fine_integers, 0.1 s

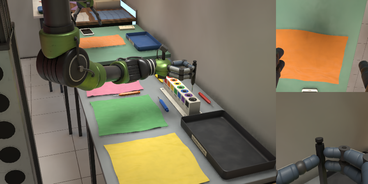R 526 -56 192, 87 -50 0, -50 -87 0, 6, tips 0 -13 129, 12 11 130, -12 11 130. L 253 741 176, 0 0 -100, -100 0 0, 126, tips 0 75 145, 12 -74 147, -12 -74 147. Base. Camera 48 -990 634, 25 85 -46, 96 -28 0
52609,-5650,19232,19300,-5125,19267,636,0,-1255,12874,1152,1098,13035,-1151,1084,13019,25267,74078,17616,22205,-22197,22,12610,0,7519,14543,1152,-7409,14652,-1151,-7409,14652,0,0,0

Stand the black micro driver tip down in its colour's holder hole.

52848,-5538,19004,19307,-5128,19258,0,0,-882,12655,1152,736,12844,-1151,586,12668,25351,74051,17617,22210,-22202,11,12610,0,7519,14542,1151,-7410,14652,-1152,-7410,14652,24,-4,0
